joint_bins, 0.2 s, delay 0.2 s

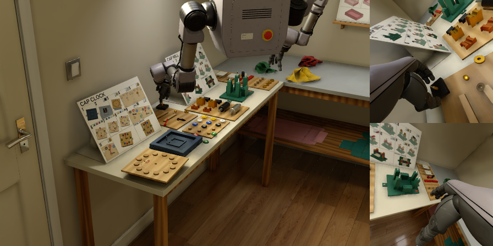R joints -64 129 104 -23 -22 152, 488 -386 240, 0 0 -100, 100 0 0, 96, tips 15 -12 123, 26 105 124, 5 106 125, -16 106 122, -40 102 103. L joints 15 1 76 19 -57 -46, 561 244 74, 10 14 -99, -80 60 0, 42, tips 15 -18 124, 23 -76 125, 5 -76 125, -11 -40 66, -27 -37 60. Torso joints 696. Base. Camera -1766 736 1037, 88 -23 -42, -25 -97 0

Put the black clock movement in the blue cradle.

128 129 127 128 128 129 255 128 128 128 128 128 128 128 128 128 128 128 128 128 128 128 130 128 124 129 130 127 188 128 131 128 128 125 128 128 125 128 128 128 128 128 128 128 128 128 128 128
